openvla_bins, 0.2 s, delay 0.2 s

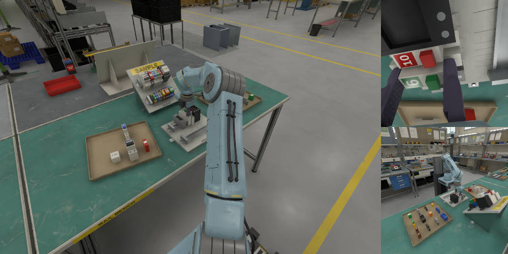R -15 -70 939, 0 75 66, 63 51 -58, 44. Base. Camera 653, 0 -75 -66

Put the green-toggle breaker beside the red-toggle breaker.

129 129 129 128 128 128 129 128 128 128
